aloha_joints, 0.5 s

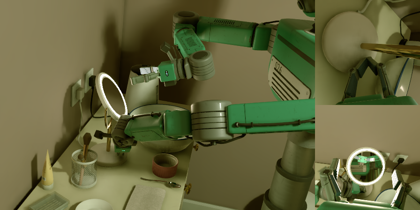R joints 88 29 82 126 15 107 108, 545 -150 327, 92 -21 -32, -25 -96 -9, 116. L joints 77 -10 58 43 -32 -30 27, 580 -168 36, 6 -67 -74, 9 -73 68, 0. Torso joints 402. Camera 601 1027 775, -10 -90 -42, -99 7 11
[1.345, -0.176, 1.010, 0.754, -0.559, -0.521, 0.464, 0.00, 1.542, 0.505, 1.428, 2.201, 0.263, 1.868, 1.891, 1.00, 0.402]

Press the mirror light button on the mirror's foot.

[1.398, -0.133, 1.015, 0.862, -0.608, -0.494, 0.540, 0.00, 1.549, 0.506, 1.435, 2.202, 0.271, 1.870, 1.886, 1.00, 0.398]
